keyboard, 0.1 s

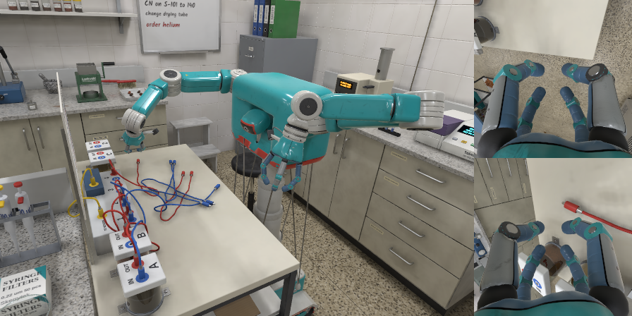R -427 552 1206, -27 77 58, -41 45 -79, 34, tips 0 -24 123, 24 0 123, 0 24 123, -24 0 123. L 119 405 682, -26 95 -16, 25 22 94, 34, tips 0 24 123, 23 0 123, 0 -24 123, -23 0 123. Base. Camera 649, 2 44 90, 100 -4 0

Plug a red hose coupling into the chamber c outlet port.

R> a2 f4 w2 x1
